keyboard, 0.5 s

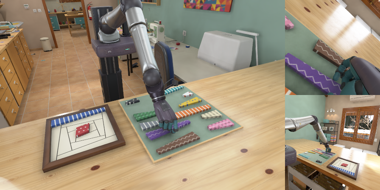R 96 519 566, 0 100 0, 45 0 -89, 15, tips 17 25 107, 17 67 108, 6 44 64, -10 41 57, -21 41 52. Base. Camera 536, -2 51 86, 100 3 0

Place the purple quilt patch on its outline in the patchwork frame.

> a95 r39 s9 e19 x15 middle 0 1 -1 ring 0 1 -1
